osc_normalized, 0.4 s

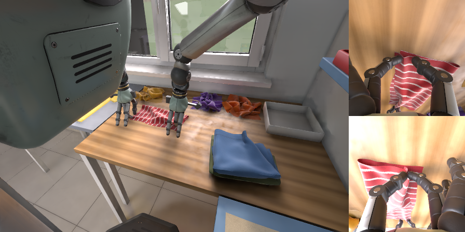R 467 -77 28, 1 9 -100, -100 -6 -2, 0, tips 0 -8 146, 23 78 145, 0 8 147, -23 77 145. L 479 177 20, 1 -10 -99, 100 5 0, 17, tips 0 18 145, 23 -102 129, 0 -16 146, -23 -103 129. Base. Camera -86 -279 482, 76 30 -58, 33 -94 -5

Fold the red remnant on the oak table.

[-0.004, 0.000, -0.041, 0.000, 0.000, 0.000, 1.00, 0.000, 0.000, 0.000, 0.000, 0.000, 0.000, 0.000, 0.000, 0.000, 0.000, 0.000, 0.000, 0.000, 0.000, 0.000, 0.000, 0.000, 0.000, 0.73, 0.000, 0.000, 0.000, 0.000, 0.000, 0.000, 0.000, 0.000, 0.000, 0.000, 0.000, 0.000, 0.000, 0.000, 0.000]
